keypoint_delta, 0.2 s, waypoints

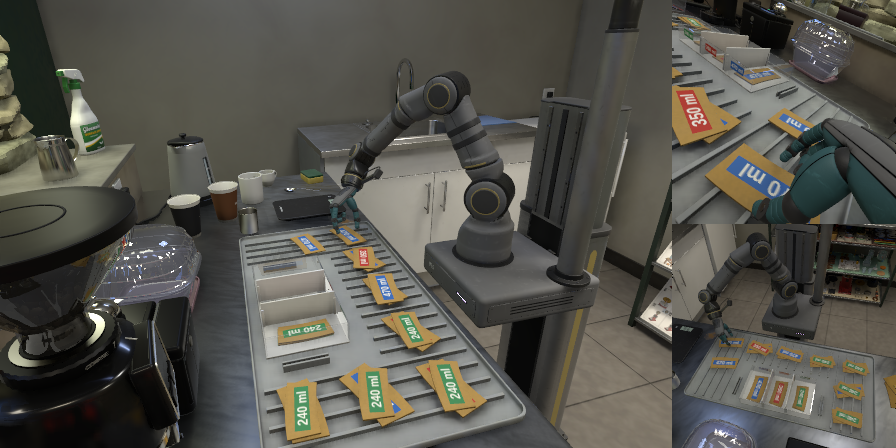R 15 472 1051, 20 92 -35, -88 0 -48, 31, tips 13 9 105, 13 69 106, 5 37 62. Base. Camera 509, -1 40 92, 100 3 0

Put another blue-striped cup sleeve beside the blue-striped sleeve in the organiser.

R499500499504500502496500498t500500500i500500500m500500499 B500500500
